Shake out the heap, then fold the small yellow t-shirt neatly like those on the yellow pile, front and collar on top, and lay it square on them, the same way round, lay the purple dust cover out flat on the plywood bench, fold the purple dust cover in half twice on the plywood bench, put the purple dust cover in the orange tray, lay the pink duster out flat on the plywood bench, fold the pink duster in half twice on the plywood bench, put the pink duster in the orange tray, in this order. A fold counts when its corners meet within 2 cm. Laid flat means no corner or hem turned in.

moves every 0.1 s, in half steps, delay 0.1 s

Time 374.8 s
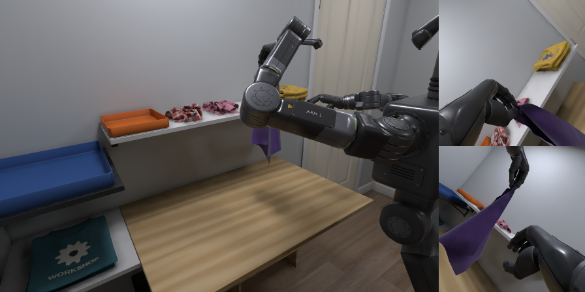C520 R597570512438572532436431533026t515526624i521567626m504568626r487568621l472570609e704568537 L551522506474587543504546411000t515458623i521443625m504446625r488449622l472447609e526538412

hold
hold
hold
hold
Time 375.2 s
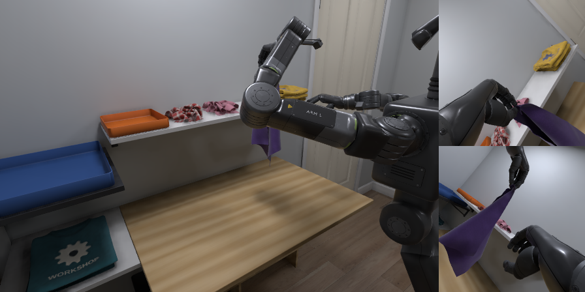C520 R597570512438572532436431533026t515526624i521567626m504568626r487568621l472570609e704568537 L551522506474587543504546411000t515458623i521443625m504446625r488449622l472447609e526538412

hold
hold
R504500498496502502500t500498500i500502500m500502500r500502500l500502500 L504496498500504500500
R503504499490502505500 L504496498500510500500
R503508499483504508500 L502498497500516500500
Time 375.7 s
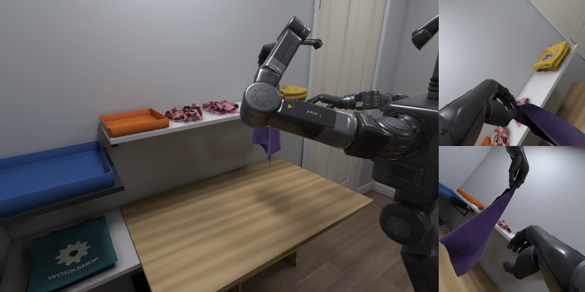C520 R597570512438572531437431534027t515526624i521567626m504568626r487568621l472570609e704568537 L551522506475587543504546411000t515458623i521443625m504446625r488449622l472447609e526538412

R504512500479504511500 L502498497500520500500
R504514498477504511500 L502498497500522500500
R504514500477506511500 L504498498500522500500
R504512500477506511500 L503498499502522501500
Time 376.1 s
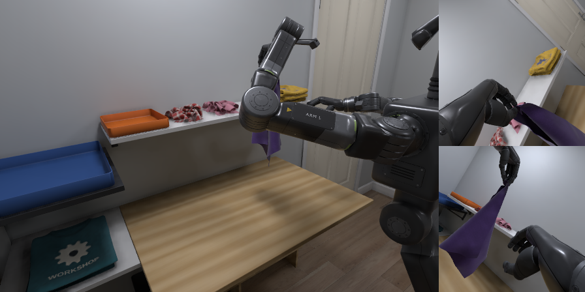C520 R597573511434571523442432545030t515524624i521569626m504570626r487570621l472572609e705574536 L551522505481587546492545411000t515458623i520443625m504446625r488449622l472447609e525540411

R504514500477506511500 L503498499502522501500
R503514499478506513500 L502498497500522500500
R503514499478506513500e509528494 L502498497501522498500
R504514500477504511500e510524492 L504496498500522500500
